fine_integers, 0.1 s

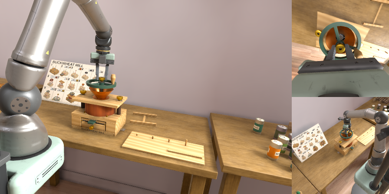R 479 -78 263, 0 0 -100, 35 -94 0, 30. Base. Camera -475 -470 499, 94 16 -30, 20 -98 10
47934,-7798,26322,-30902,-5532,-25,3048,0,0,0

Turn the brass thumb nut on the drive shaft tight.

47921,-7788,26347,-31022,-4895,-21,2146,-1,-2,0
